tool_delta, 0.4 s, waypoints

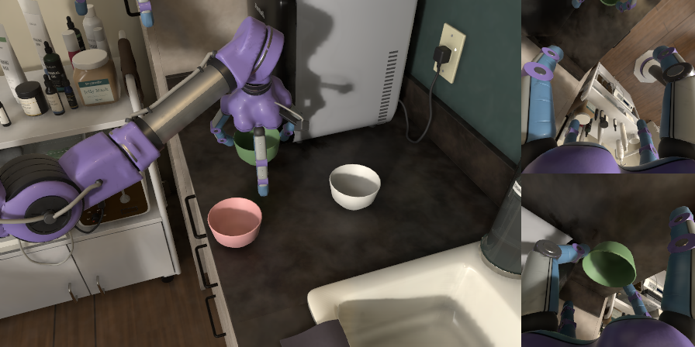R -28 581 789, -2 93 36, -100 1 -9, 95, tips 0 -57 179, 131 0 169, 0 58 178, -131 0 169. L -254 316 905, 0 100 0, 34 0 -94, 195, tips 0 110 179, 110 0 179, 0 -110 179, -110 0 179. Camera 680, -2 66 75, 100 4 0

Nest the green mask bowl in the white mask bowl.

R558482439503499510486t500509498i489500506m500486497r508500504 L500500500
